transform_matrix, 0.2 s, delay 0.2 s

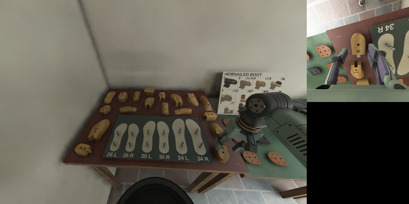R 473 -308 908, 0 0 -100, 25 97 0, 57. Base. Camera 240 3 1353, 76 3 -65, 4 -100 0
matrix: -0.968 0.253 -0.001 0.473 0.253 0.968 0.004 -0.308 0.002 0.003 -1.000 0.908; gripper: 0.057
base: 0.000 0.000 0.000

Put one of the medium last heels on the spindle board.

matrix: -0.968 0.253 -0.001 0.473 0.253 0.968 0.004 -0.307 0.002 0.003 -1.000 0.885
